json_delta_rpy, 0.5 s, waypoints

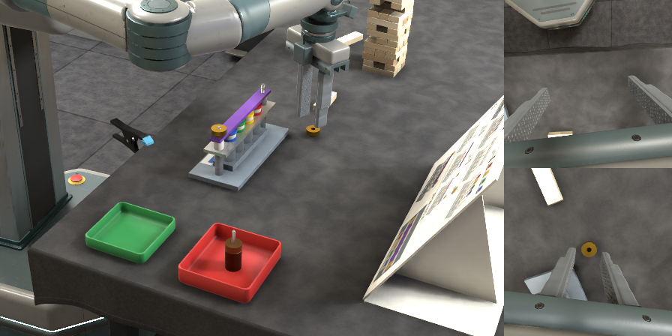R 661 -102 46, -1 0 -100, 83 -56 -1, 41. L 455 148 151, 0 0 -100, 0 100 0, 128. Camera 1017 -1491 843, -27 79 -54, 94 34 2

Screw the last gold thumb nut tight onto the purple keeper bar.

{"right": {"position": {"x": 3.7, "y": 4.7, "z": -30.2}, "rotation": {"roll": 0.3, "pitch": -0.5, "yaw": 5.5}}, "left": {"position": {"x": -0.2, "y": -0.3, "z": 0.1}}}
